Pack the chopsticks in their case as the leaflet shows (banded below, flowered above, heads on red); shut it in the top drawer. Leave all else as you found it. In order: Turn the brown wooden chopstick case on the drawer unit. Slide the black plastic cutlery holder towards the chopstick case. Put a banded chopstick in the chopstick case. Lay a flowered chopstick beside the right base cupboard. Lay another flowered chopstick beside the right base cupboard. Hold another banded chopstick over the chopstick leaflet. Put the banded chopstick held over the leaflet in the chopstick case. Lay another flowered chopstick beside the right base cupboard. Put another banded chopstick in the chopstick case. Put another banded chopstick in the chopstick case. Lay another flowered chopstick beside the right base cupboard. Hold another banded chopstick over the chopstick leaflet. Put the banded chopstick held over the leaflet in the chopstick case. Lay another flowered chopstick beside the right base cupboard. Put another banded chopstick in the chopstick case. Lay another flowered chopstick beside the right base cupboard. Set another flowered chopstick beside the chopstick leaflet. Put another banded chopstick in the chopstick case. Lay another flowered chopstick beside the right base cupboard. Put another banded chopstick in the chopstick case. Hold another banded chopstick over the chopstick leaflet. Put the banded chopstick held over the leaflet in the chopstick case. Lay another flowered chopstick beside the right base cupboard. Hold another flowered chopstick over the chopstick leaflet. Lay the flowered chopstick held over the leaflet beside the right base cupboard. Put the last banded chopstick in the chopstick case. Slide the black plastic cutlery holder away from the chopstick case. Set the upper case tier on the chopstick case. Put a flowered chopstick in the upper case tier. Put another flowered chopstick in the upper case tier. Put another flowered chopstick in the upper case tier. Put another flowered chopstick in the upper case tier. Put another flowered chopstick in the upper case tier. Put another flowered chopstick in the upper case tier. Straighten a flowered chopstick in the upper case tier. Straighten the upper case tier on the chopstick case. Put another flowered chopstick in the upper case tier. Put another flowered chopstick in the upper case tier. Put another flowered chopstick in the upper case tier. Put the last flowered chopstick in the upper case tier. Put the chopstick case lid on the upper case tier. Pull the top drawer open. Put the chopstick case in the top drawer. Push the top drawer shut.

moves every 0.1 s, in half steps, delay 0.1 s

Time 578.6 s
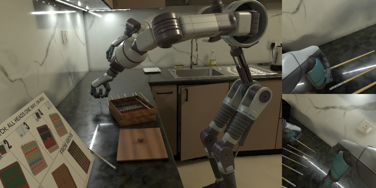C516 R460553674500600501402500482119t521486652i530630654m506630654e551530768 L435601598496599515597500524000t524452632i528432635m509446581e528503512

L558450452507494493500e542464432
L569460445504494491500e546466432
L571458441501494491500e551464433
L575468439500494488500e552470434
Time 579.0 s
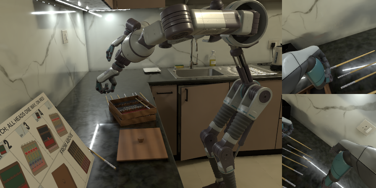C516 R460552674500600501402500482119t521486652i530630654m506630654e551530768 L448591588500598519596495527000t524452632i528432635m509446581e537496498

L576474437500494488500e558474433
L576478437502494489500e561476435
L579482437502494489500e561482439
L580490435502494489500e565486440
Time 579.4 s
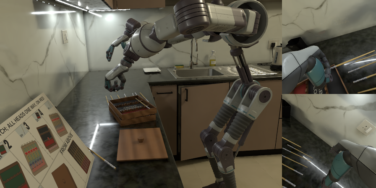C516 R460553674500600501402500482119t521486652i530630654m506630654e551530768 L464586575504598521594489532000t524452632i528432635m509446581e549491484

L580494435502494489500e569490442
L577496436502494489500e573492442
L580508435503496488500t500498500m500499500e573502447
L577510436502496489500e577504447
